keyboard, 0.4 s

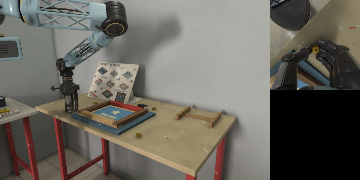R -412 407 1159, 0 100 0, -14 0 99, 20, tips 0 -20 175, 30 15 176, 0 23 179, -30 15 176. Camera 433, -1 25 97, 100 2 0

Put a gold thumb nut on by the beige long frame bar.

> d23 r57 s19 q3 x15 middle 0 -1 0 ring 0 -1 0
